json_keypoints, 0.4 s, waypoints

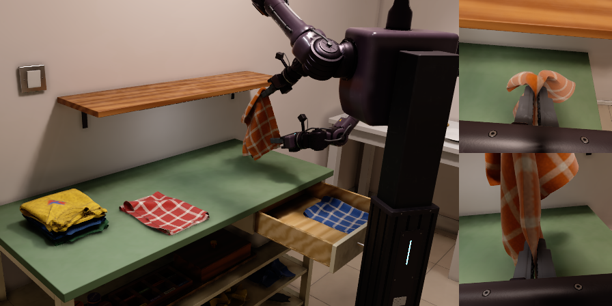R 491 194 929, 82 52 -24, 53 -85 0, 4. L 532 229 1110, 63 43 -64, 54 -84 -3, 6. Base. Camera -1186 856 1492, 91 -26 -33, -26 -97 4
{"right": {"points": [392.3, 132.3, 958.5, 484.4, 204.6, 929.5, 497.3, 184.0, 929.5]}, "left": {"points": [455.9, 177.0, 1187.5, 538.6, 218.2, 1109.8, 524.7, 239.7, 1110.6]}, "base": [0.0, 0.0, 0.000]}

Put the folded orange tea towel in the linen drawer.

{"right": {"points": [391.7, 131.6, 961.2, 484.0, 201.9, 929.0, 495.1, 184.3, 928.9]}, "left": {"points": [456.4, 177.8, 1187.7, 538.9, 217.8, 1109.1, 524.2, 240.6, 1110.0]}}
